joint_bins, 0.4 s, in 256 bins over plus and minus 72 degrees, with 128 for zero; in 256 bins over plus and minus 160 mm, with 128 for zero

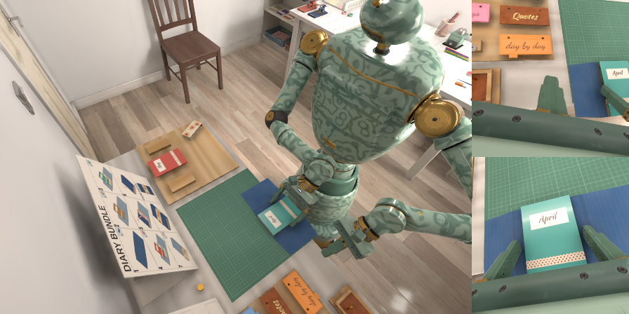R joints 56 -7 -78 85 41 -115 -63, 499 108 26, 68 -1 -74, -1 -100 -1, 100. L joints 34 68 -37 124 63 -67 -126, 513 302 90, 65 -18 -74, -27 -96 0, 0. Torso joints 292. Base. Camera 879 345 870, -36 -50 -79, -81 58 0

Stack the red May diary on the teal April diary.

132 138 139 145 141 115 126 239 128 128 128 128 128 128 128 0 127 128 128 128
